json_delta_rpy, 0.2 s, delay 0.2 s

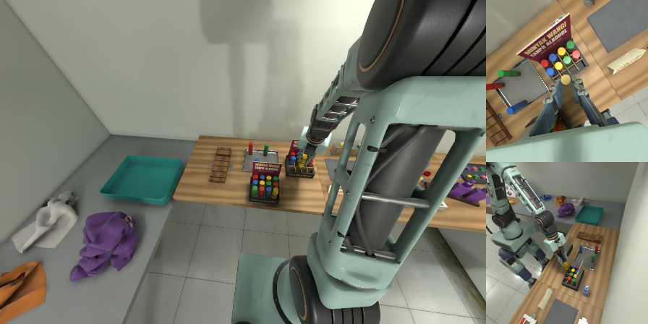R 501 -70 149, 30 -10 -95, -33 -95 0, 21. Base. Camera -3 144 680, 65 7 -76, 11 -99 0

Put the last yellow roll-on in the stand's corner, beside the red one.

{"arm": {"position": {"x": 4.5, "y": -13.8, "z": -3.7}, "grip": 0.11}}
